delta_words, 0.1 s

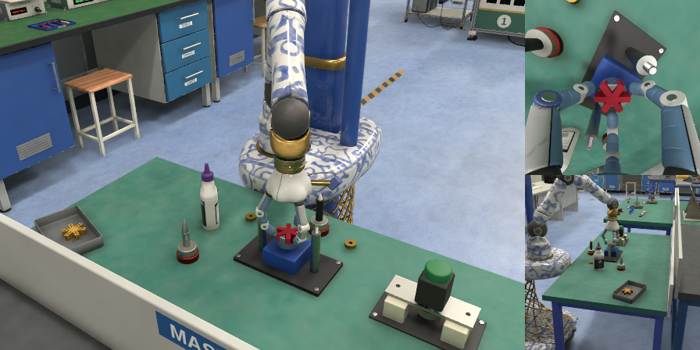R 47 623 846, 1 100 1, -55 1 -84, 55, tips 0 -36 146, 30 18 146, -30 17 146. Base. Camera 715, -1 50 86, 100 1 0

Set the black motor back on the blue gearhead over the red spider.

R right 2 up 22 near 2 tipaway 0 open 28t500486500i513508500m488508500 B500500500
